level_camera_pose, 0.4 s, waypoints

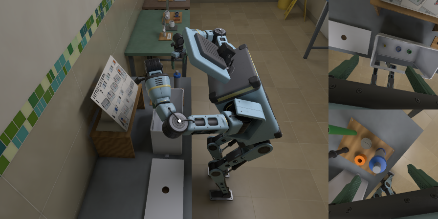R 69 996 1511, 0 100 -3, 72 2 70, 110. L -81 818 922, 0 100 0, 7 0 100, 110. Base. Camera 1264, -3 70 71, 100 4 0
R517749628500600497572502570110 L480705480500600500507500600110 B500500500

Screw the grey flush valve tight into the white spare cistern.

R514754623500600499542501591110 L480704480
